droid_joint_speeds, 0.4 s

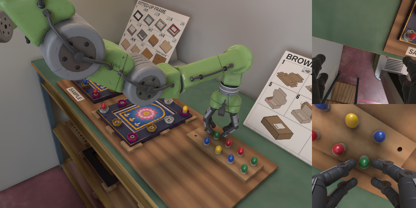R joints 13 27 14 53 141 116 13, 591 -312 49, -1 0 -100, -43 90 0, 23, tips 19 -20 146, 18 20 146, -18 20 146, -18 -20 147. L joints 46 -30 79 63 60 -148 114, 337 458 168, 0 0 -100, 17 -99 0, 126, tips 18 74 147, 18 -74 147, -18 -74 147, -18 74 147. Torso joints 798. Base. Camera -29 -627 584, 59 59 -56, 73 -68 5

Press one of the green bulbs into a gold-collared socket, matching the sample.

[0.00, 0.01, -0.01, -0.01, 0.01, -0.01, 0.01, 0.86, 0.000, 0.009, 0.000, 0.000, -0.010, 0.000, 0.000, -0.010, 0.000, 0.000, 0.013, 0.000, 0.00, 0.00, 0.00, 0.00, 0.00, 0.00, 0.00, 0.00, 0.000, 0.000, 0.000, 0.000, 0.000, 0.000, 0.000, 0.000, 0.000, 0.000, 0.000, 0.000, 0.000, 0.000, 0.000, 0.000]
